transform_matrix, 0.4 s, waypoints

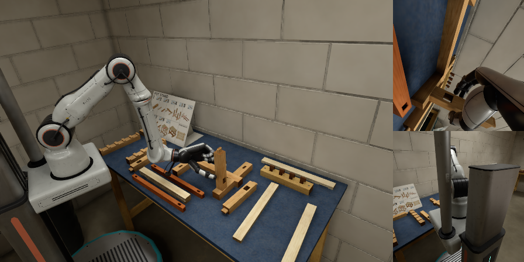R 598 -312 121, 23 -94 -26, 97 24 2, 48, tips 21 32 176, 34 101 178, 9 101 178, -14 57 94, -31 56 84. Base. Camera 96 -1011 804, 45 76 -47, 83 -55 -10
matrix: -0.046 0.971 0.235 0.598 0.252 0.239 -0.938 -0.312 -0.967 0.016 -0.256 0.121; gripper: 0.048; thumb: 0.021 0.032 0.176; index: 0.034 0.101 0.178; middle: 0.009 0.101 0.178; ring: -0.014 0.057 0.094; little: -0.031 0.056 0.084
base: 0.000 0.000 0.000

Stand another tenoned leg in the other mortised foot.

matrix: -0.270 0.767 0.582 0.598 0.208 0.637 -0.742 -0.154 -0.940 -0.079 -0.332 0.125; thumb: 0.021 0.031 0.176; index: 0.033 0.101 0.178; ring: -0.014 0.056 0.093; little: -0.030 0.055 0.085
